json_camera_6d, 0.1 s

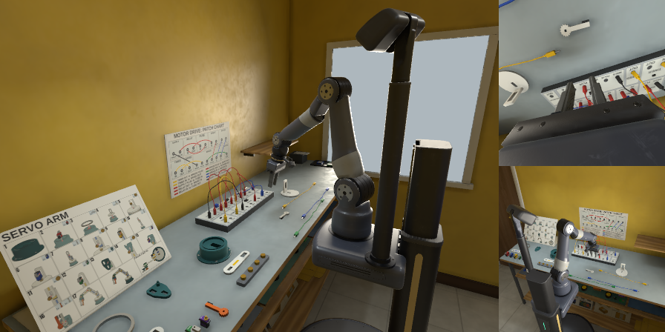R 111 85 1365, -17 91 38, -54 24 -81, 30. Base. Camera 606, -3 -96 -27
{"arm": {"position": [0.111, 0.085, 1.365], "rotation": [0.827, 0.339, -0.449, -0.537, 0.238, -0.809], "gripper": 0.030}, "base": [0.000, 0.000, 0.000]}

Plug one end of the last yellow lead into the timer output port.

{"arm": {"position": [0.121, 0.091, 1.378], "rotation": [0.712, 0.250, -0.656, -0.701, 0.206, -0.683], "gripper": 0.030}, "base": [0.000, 0.000, 0.000]}
